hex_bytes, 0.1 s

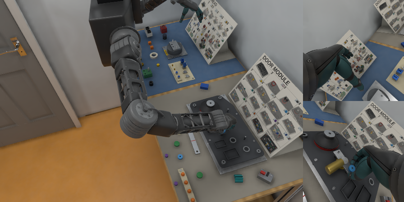R 265 1010 638, 1 100 1, 76 -1 65, 29, tips 15 25 124, 24 69 125, 6 69 125, -10 40 66. L 172 843 1312, 0 100 -1, -100 0 9, 96, tips 15 12 123, 21 -106 124, 4 -106 125, -13 -107 122. Base. Camera 1097, -6 77 64, 100 8 0

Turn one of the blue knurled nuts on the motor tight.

8017FE80780280073BC557FF81A8008007E88008007E1800800800800800800800800800800000800800800800800800800800800800800800800800800
